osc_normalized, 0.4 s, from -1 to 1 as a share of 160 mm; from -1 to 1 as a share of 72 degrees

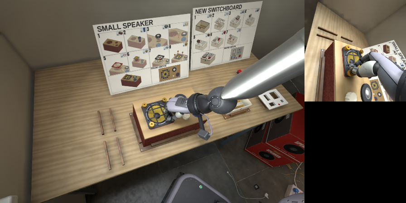R 458 -106 142, 0 0 -100, 99 15 0, 0, tips 22 45 99, 14 45 101, 6 39 50, -9 37 45. Base. Camera 416 149 630, 23 -47 -85, -82 -57 9

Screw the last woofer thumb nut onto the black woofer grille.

[0.010, 0.003, 0.005, 0.001, -0.003, -0.002, 1.00, 0.017, 0.139, -0.072, 0.031, -0.136, -0.065, 0.000, -0.007, 0.026, 0.000, -0.010, 0.023, 0.000, 0.000, 0.000]
